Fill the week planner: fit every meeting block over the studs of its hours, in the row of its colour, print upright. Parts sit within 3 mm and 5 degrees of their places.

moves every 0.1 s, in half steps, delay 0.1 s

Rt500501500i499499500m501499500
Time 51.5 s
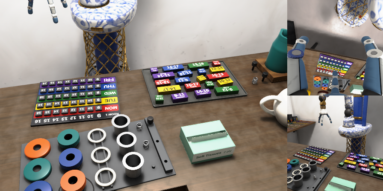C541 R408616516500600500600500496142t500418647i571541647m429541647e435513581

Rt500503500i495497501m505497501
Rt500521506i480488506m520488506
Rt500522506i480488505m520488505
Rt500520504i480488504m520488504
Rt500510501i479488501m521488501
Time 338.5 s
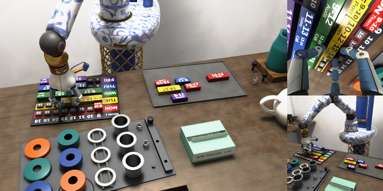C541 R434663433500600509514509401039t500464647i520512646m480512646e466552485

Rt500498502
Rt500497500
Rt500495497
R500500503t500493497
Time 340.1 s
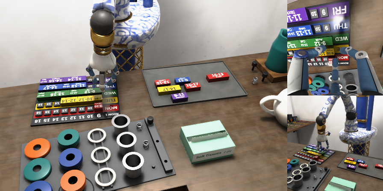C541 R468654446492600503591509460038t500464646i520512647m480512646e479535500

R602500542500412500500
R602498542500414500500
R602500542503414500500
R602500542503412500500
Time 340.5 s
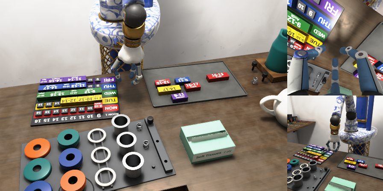C541 R489654454491600498598509519038t500464646i520512647m480512646e485530507

R602500542501412498500
R602500542498412499500e526496515
R600502540498414499500e529500512
R600506540501414498500e525508504
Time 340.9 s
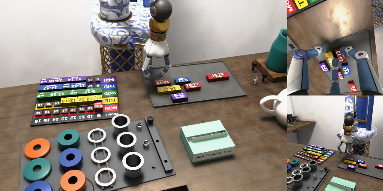C541 R515654463494600492557510582038t500464646i520512647m480512646e490529511

R596514539501416498500
R586520536501426498500
R569522528501442498500
R548522520501458498500
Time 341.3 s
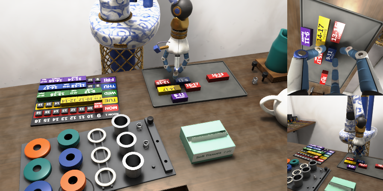C541 R535657471499600491500509600038t500464646i520512647m480512646e496531510

R527518511500476497500
R510514503498490499500
R502508501
R500504500
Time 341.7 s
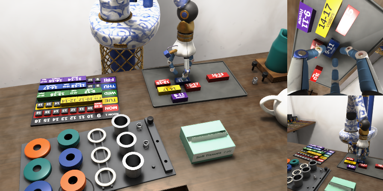C541 R541661473501600491483509598038t500464646i520512647m480512646e500535508

hold
hold
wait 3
R499506502
R497514500
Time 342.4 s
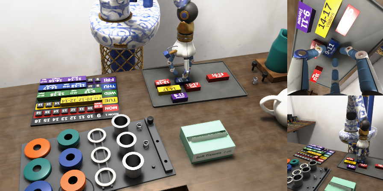C541 R541662473501600491484509598038t500464646i520512647m480512646e500535508

R498518499
R500516500
R502512501
R500508500
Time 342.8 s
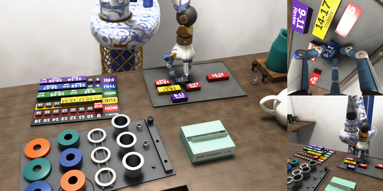C541 R540665473501600491484509598038t500464646i520512647m480512646e501537506

hold
hold
R500500500
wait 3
Rt500502500i494496500m506496500
hold
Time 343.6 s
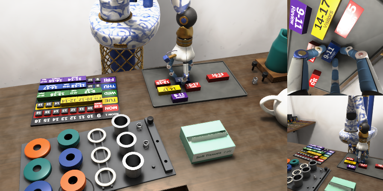C541 R541666473501600491484509598038t500464646i520512647m480512646e502538506

hold
Ri497498500m503498500
Rt500502500i496497499m504498499
Rt500504500i495497499m505497499
Rt500505500i495497499m505497499
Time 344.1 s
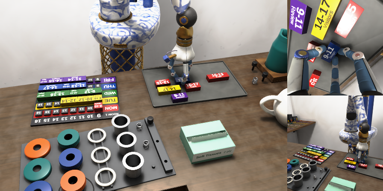C541 R541666473501600491484509598029t500465647i514508647m486508647e502537506

Rt500506499i496497498m503497499
Rt500507498i498497498m501497499
Ri500497498m499497499
hold
hold
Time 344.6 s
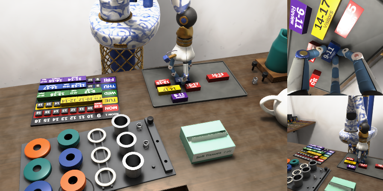C541 R541666473501600491484509598025t500466647i511508646m488508647e502537506

R500488500
R500474500
R497462500501504498500
R495456496501514498500
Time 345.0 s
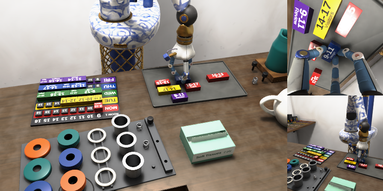C541 R541664473501600491484509598026t500466647i512508646m488508647e501536507

R484456488502536501500
R474458478502560501500
R465470473500578500500
R461480472500590500500
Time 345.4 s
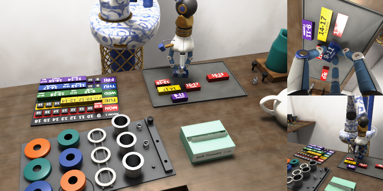C541 R537654470499600491511509599026t500466647i512508646m488508647e497531511

R461488472500592503500e513496510
R458494472500594503500e514502505
R457498474500594500500e510504500
R456498476500594500500e507504498
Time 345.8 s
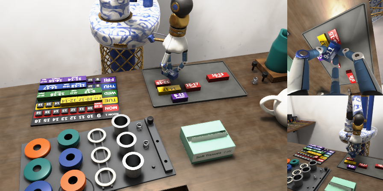C541 R528651465493600494573509568026t500466647i512508646m488508647e498530513

R457500477499594502500
R458500480499594502500
R456498481499594502500
R455500483502594501500
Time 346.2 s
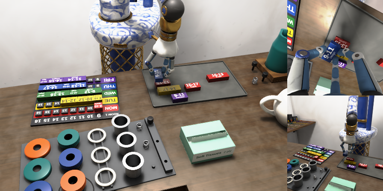C541 R518651460491600500600509502026t500466647i512508646m488508647e499531512

R457500484500592500500
R455500486500594500500
R454500487500594500500
R453500489499594502500
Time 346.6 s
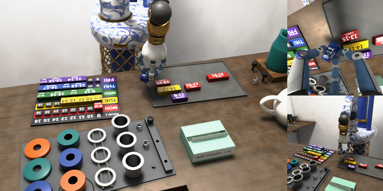C541 R508651457493600506575509435026t500466647i512508646m488508647e498532510

R453498492500594500500
R454498494500594500500e498502496
R454500494500592500500e501502498
R454500497500594500500
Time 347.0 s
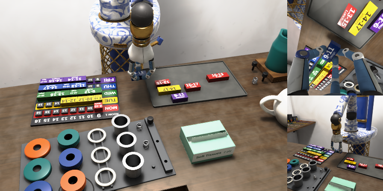C541 R498651455499600509512509401026t500466647i512508646m488508647e497533509

R451500497500594500500
R452500500499594502500
R452500503500594503500
R452498503500594500500
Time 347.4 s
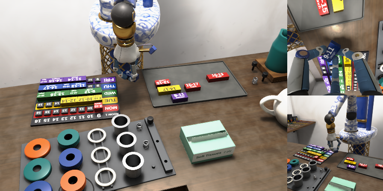C541 R488651455506600507443509419026t500466647i512508646m488508647e496533508

R452498503500594500500
R451500507500594500500e503500502
R451500510499594502500
R453500512499592502500
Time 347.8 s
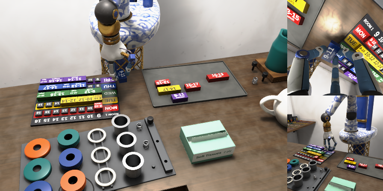C541 R477651456510600502403510478026t500466647i512508646m488508647e495532508

R453500512500594500500
R452500513500594500500
R452502516499594502500
R452506516499594502500e516512495
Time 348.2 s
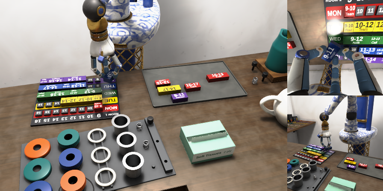C541 R466651458508600495413510548026t500466647i512508646m488508647e495532509

R455516516500588500500
R459524516502580501500
R466524514502564501500
R476524512499546502500
